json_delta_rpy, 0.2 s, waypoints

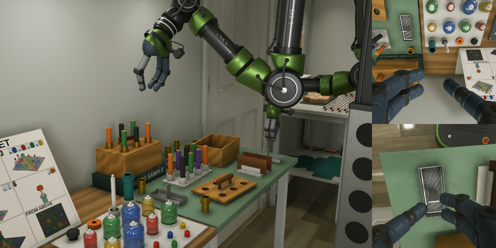R 371 -231 110, 0 1 -100, -20 98 1, 16, tips 0 -17 145, 12 16 147, -12 16 147. L 366 442 399, 26 8 -96, -9 99 6, 24, tips 0 21 146, 12 -20 147, -12 -20 147. Base. Camera -437 1117 554, 68 -69 -25, -72 -70 0

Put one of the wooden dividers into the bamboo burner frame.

{"right": {"position": {"x": -1.3, "y": 6.3, "z": 2.2}, "rotation": {"roll": -0.5, "pitch": -0.1, "yaw": 0.0}, "thumb": {"thumb_x": 0.0, "thumb_y": -0.3, "thumb_z": 0.1}, "index": {"index_x": 0.0, "index_y": 1.0, "index_z": 0.3}, "middle": {"middle_x": 0.0, "middle_y": 1.0, "middle_z": 0.3}}, "left": {"position": {"x": -1.7, "y": 8.6, "z": -2.6}, "rotation": {"roll": -0.5, "pitch": -0.1, "yaw": 0.0}, "thumb": {"thumb_x": 0.0, "thumb_y": 0.3, "thumb_z": 0.1}, "index": {"index_x": 0.0, "index_y": -0.3, "index_z": 0.4}, "middle": {"middle_x": 0.0, "middle_y": -0.3, "middle_z": 0.4}}, "base": {"forward": -8.7, "left": 45.0, "turn_left": -0.3}}
